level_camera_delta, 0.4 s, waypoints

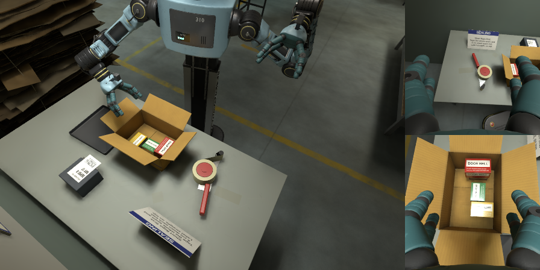R -288 660 666, 57 77 -29, -46 1 -89, 105, tips 19 -61 131, 19 61 131, -19 61 131, -19 -60 131. L 264 406 611, -45 53 -72, -86 -6 50, 112, tips 19 66 131, 19 -66 131, -19 -66 131, -19 66 131. Base. Camera 914, 3 79 61, 100 -4 0

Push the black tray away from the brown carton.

R392529507506550497499i500499500m500499500r500500500 L499500501500500500500
